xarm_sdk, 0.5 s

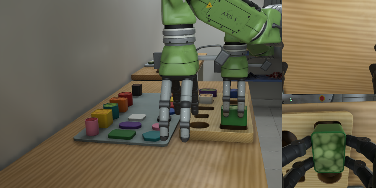R 242 180 78, 1 0 -100, 1 100 0, 41, tips 18 -28 146, 18 28 146, -18 28 146, -18 -29 146. L 341 459 138, 0 0 -100, 0 100 0, 126, tips 18 74 147, 18 -74 147, -18 -74 147, -18 74 147. Base. Camera 244 1045 342, 28 -93 -24, -96 -27 -5
right.set_servo_cartesian([241.5, 180.0, 78.4, 179.9, 0.3, 179.7])
right.set_gripper_position(273)
right.move_thumb(18.4, -28.4, 146.3)
right.move_index(18.4, 28.2, 146.1)
right.move_middle(-18.4, 27.9, 146.0)
right.move_ring(-18.4, -28.6, 146.2)
left.set_servo_cartesian([340.6, 459.3, 137.7, 179.9, -0.1, 180.0])
left.set_gripper_position(850)
left.move_thumb(18.4, 74.0, 146.6)
left.move_index(18.4, -74.1, 146.5)
left.move_middle(-18.4, -74.1, 146.5)
left.move_ring(-18.4, 74.1, 146.5)
base.move(0.0, 0.0, 0.0)

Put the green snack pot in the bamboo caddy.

right.set_servo_cartesian([242.4, 178.7, 65.8, 179.9, 0.2, 180.2])
right.set_gripper_position(183)
right.move_thumb(18.3, -29.4, 146.3)
right.move_index(18.4, 27.2, 146.1)
right.move_middle(-18.4, 26.9, 146.0)
right.move_ring(-18.4, -27.6, 146.2)
left.set_servo_cartesian([340.5, 459.5, 137.6, 179.9, -0.1, 180.0])
